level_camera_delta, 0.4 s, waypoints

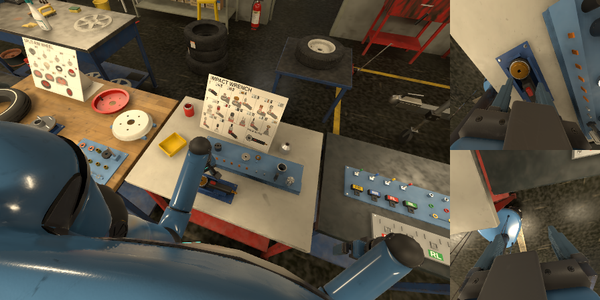R 446 747 53, 0 100 0, 94 0 -34, 94. L -83 764 372, -1 100 1, 85 0 52, 49. Base. Camera 1708, 1 83 55, 100 -1 0

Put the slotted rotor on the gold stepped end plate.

R500500500500500500500 L647483497508539503500 B500500500
